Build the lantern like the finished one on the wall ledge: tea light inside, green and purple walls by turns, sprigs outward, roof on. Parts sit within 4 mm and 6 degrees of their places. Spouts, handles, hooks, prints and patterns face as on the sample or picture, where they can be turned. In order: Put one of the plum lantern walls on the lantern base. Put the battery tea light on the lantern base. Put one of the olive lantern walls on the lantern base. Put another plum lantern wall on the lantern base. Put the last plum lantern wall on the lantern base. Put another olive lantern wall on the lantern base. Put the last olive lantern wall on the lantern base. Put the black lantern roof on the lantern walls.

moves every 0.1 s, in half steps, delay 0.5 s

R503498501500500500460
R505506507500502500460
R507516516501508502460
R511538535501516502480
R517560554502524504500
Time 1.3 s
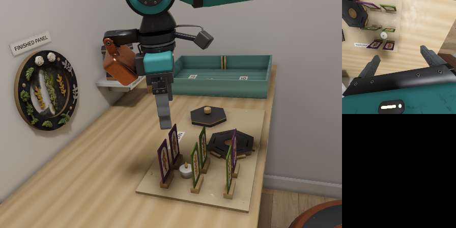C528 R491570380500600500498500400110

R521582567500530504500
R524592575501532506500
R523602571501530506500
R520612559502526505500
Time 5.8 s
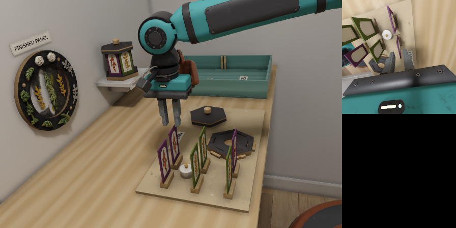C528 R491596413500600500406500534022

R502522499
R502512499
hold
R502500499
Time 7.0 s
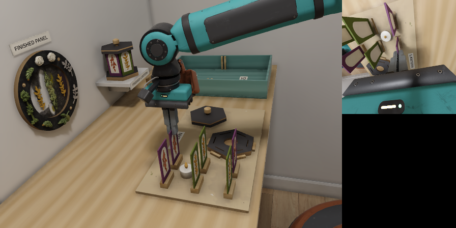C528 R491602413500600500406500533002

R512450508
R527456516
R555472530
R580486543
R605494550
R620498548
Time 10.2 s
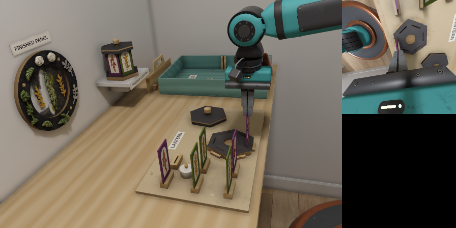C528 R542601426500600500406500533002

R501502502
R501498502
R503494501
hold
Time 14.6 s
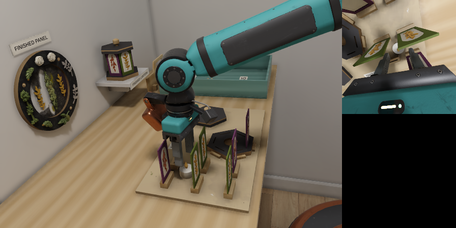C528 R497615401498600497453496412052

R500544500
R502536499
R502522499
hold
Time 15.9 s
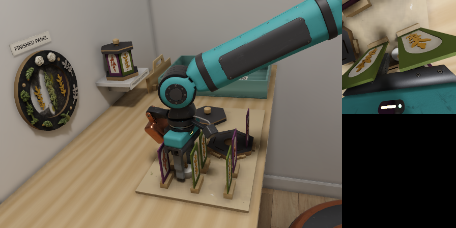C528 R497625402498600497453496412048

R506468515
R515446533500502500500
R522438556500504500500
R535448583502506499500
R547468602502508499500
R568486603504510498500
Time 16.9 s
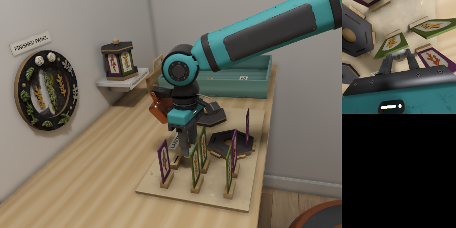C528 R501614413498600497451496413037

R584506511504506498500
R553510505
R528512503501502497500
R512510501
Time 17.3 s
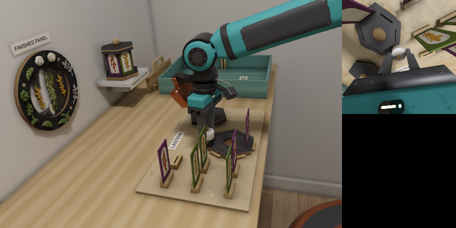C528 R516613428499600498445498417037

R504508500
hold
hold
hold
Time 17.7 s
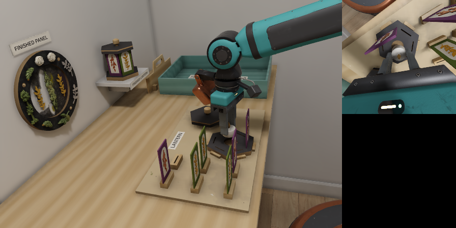C528 R530615430499600500442499419037

R501506497
R501514497
R501520497
R502520499
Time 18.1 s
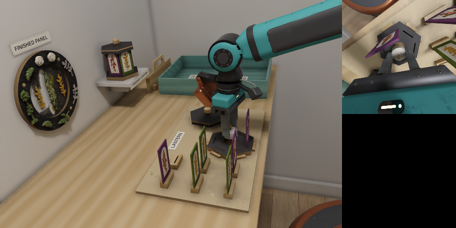C528 R531616430500600500442500419037

R502518499
R502516499
R502514499
R502510499
R502506499
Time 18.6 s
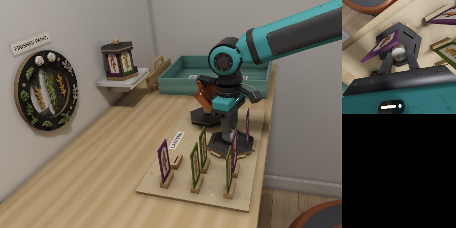C528 R530619430500600500442500419037

R502502499500500500513
hold
hold
hold
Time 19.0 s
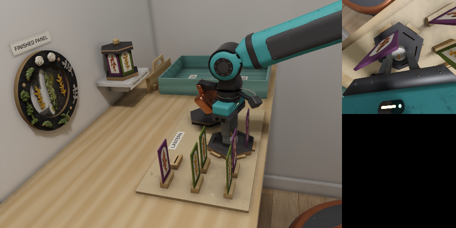C528 R531622430500600500442500419037

hold
hold
R500482500
R499462498501502502500
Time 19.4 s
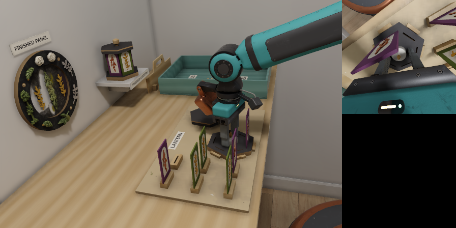C528 R531623430500600500442500419050

R495430493501512502500
R492408486500526500500
R481400478500546500500
R473404468500564500500
R467416460500576500500
R464424457500580500472
R458442451499582498500
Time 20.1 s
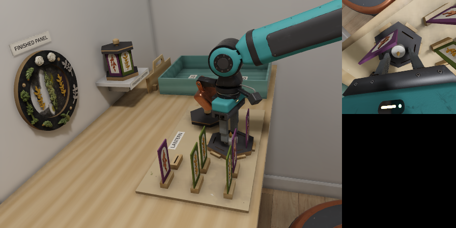C528 R530618429500600500440500420050

R452458447500586500500
R447480440500586500500
R446492438498584501500
R454504446498572501500
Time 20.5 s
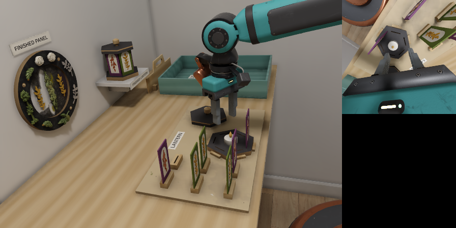C528 R525599423500600500413500450050

R464508457498558501500
R479514472500536500500
R489516485498518501500
R498512495498506501500
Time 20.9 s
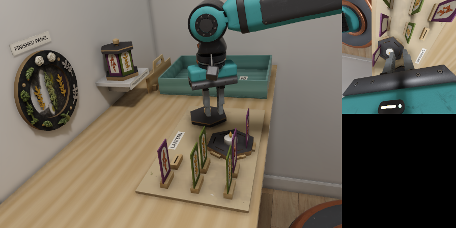C528 R516592414500600501400500500022

R502508499
hold
hold
hold
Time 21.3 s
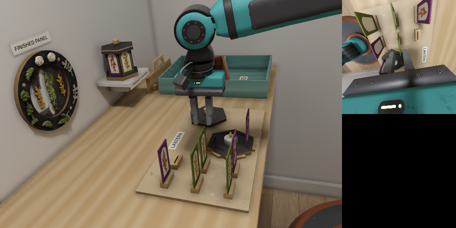C528 R510594407500600500405500531022

R503508501
R503518501
R503528501
R500528500
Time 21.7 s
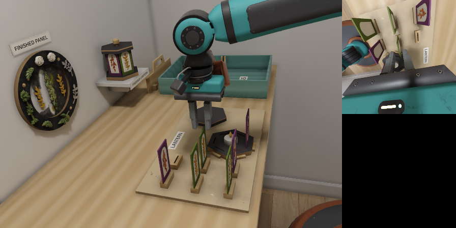C528 R509596406500600500406500534022

R500522500
R502514499
hold
hold
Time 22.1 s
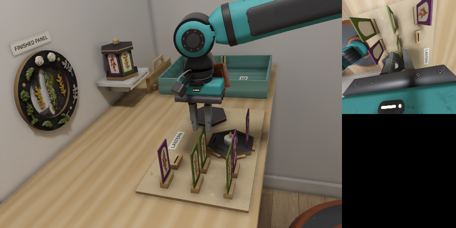C528 R510599407500600500406500534022

hold
R500498500500500500478
hold
hold
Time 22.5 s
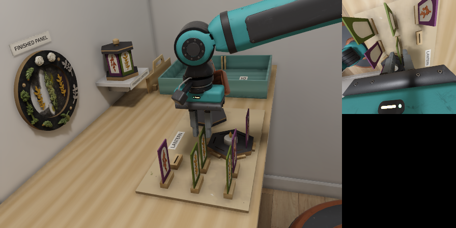C528 R510602407500600500406500534022

hold
hold
hold
R503478501
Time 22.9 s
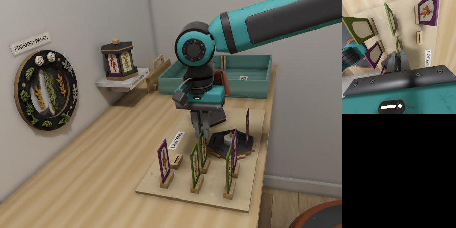C528 R509602407500600500406500534002

R503458501
R507436506500496500500
R514428511500490500500
R528438529500476500500
R540454546500462500500
R554476562500448500500
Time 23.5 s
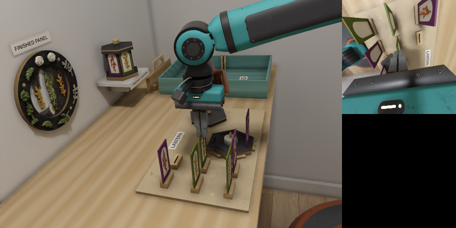C528 R509600407500600500406500534002

R560490572502440499500
R567496577503436501500
R568498579503434501500
R567498577500434500500
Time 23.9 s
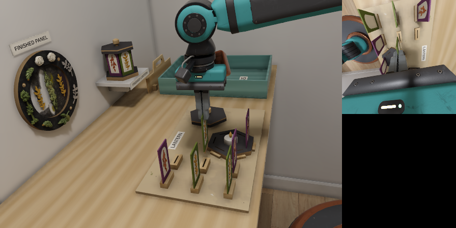C528 R512590410500600499403500525002

R565498578502434499500
R564500575502438499500
R560504567502442499500
R550516544502454499500
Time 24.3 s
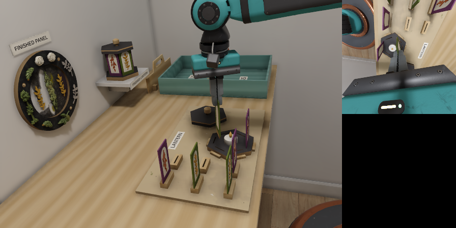C528 R523588422500600499401500489002

R538530521502468499500
R523542497500482500500
R513546485
R506538484
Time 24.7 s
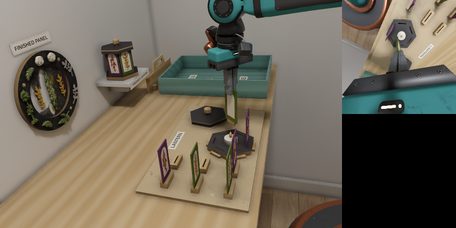C528 R535588437500600499415500447002

R504526489501500502500
R502514495
hold
R502502499
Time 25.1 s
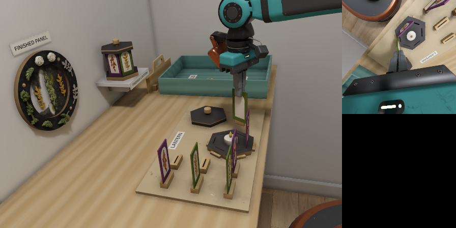C528 R540593440500600500424500435002

hold
hold
hold
R500498500
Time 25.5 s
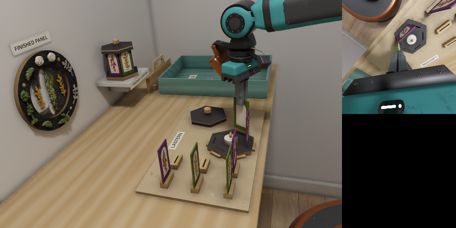C528 R540599438500600500424500435002

R499500498
R499504498
R502506499
R502508499
R502512499
R502516499
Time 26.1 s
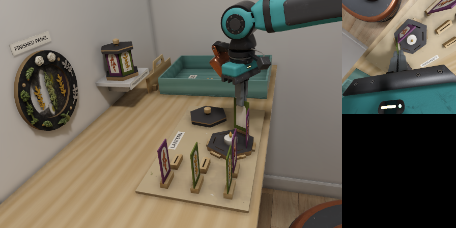C528 R540599438500600500424500435002

R502520499
R502520499
R502518499
hold
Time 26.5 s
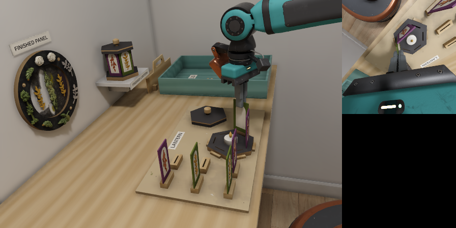C528 R540600438500600500424500435002

hold
R502506499
R502500499
R502498499
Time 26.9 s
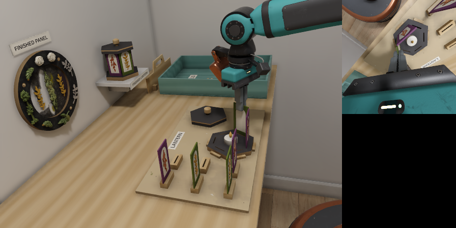C528 R540603437500600500424500435002

R503494501
hold
R503492501
R502494499
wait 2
R502500499
R502502499
R502504499
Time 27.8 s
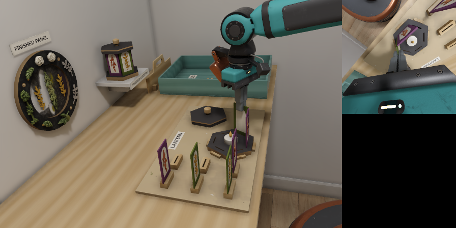C528 R540602438500600500424500435002

R502502499500500500520
hold
hold
hold
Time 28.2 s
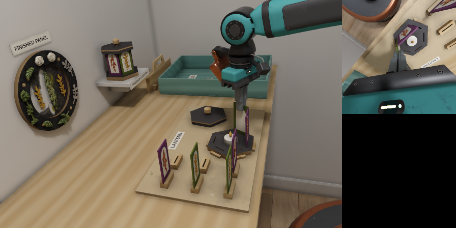C528 R540602437500600500424500435002

hold
hold
R500482500
R500466500
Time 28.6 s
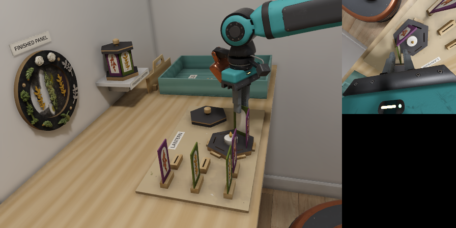C528 R540603437500600500424500435022

R493450494500504500500
R485450485500510500500
R462462469500522500500
R440478454500532500500
R421492441500542500500
R412496434500548500500
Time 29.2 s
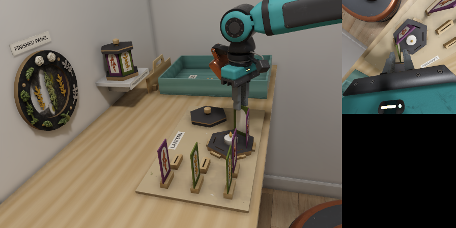C528 R540599437500600500424500436022

R409496429500552500500
R407496428498552501500
R407498428498552501500
R407498428498550501500
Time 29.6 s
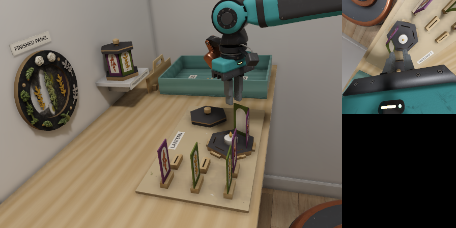C528 R530594430500600500414500450022

R407498428498550501500
R407496428498550501500
R407496429499552503500
R410498430501550502500
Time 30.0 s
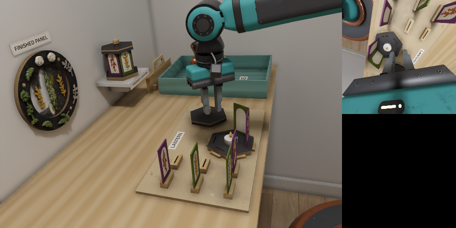C528 R516593420500600501403500475022

R426500441500542500500
R442504453498532501500
R466508472498520501500
R483512486
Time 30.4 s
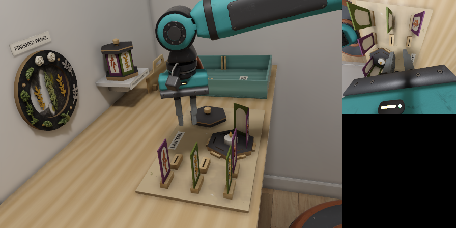C528 R497593405500600500401500510022

R496508495
R499506498
hold
R502500499500502500500
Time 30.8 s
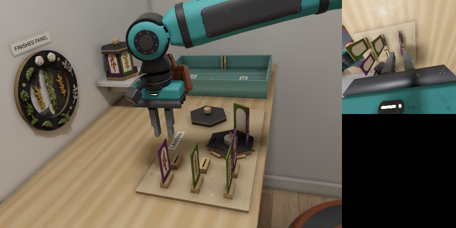C528 R485594396500600500405500532022

hold
hold
hold
R503510501
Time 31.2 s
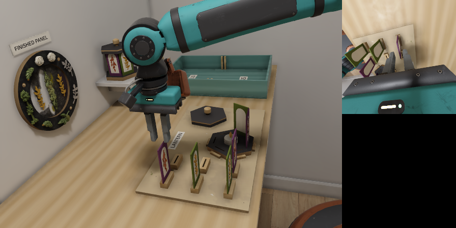C528 R484596396500600500406500533022

R503520501
R503530501
R503528501
R502522499
R502514499
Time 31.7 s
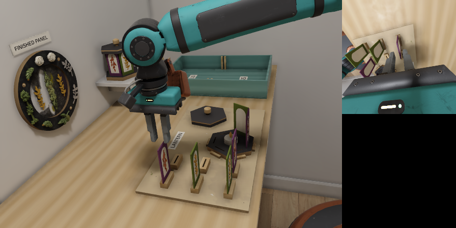C528 R484596396500600500406500534022

hold
hold
hold
R503498501500502500478
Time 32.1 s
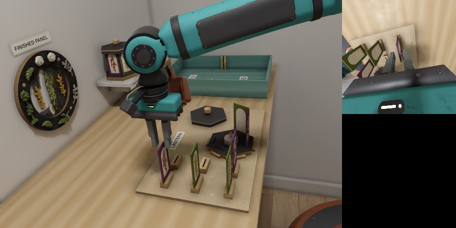C528 R484601396500600500406500534022

hold
hold
hold
hold
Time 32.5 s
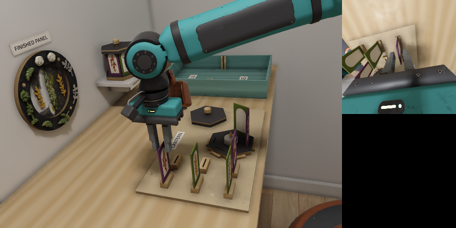C528 R484602396500600500406500534022

hold
R502478499
R503460501500498500500
R507450506500492500500
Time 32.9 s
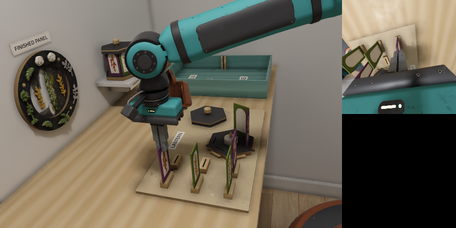C528 R484602396500600500406500535002

R513456514500482500500
R526472528500462500500
R538486542500444500500
R549496552501430502500
R552498558501422502500
R555498561500418500500
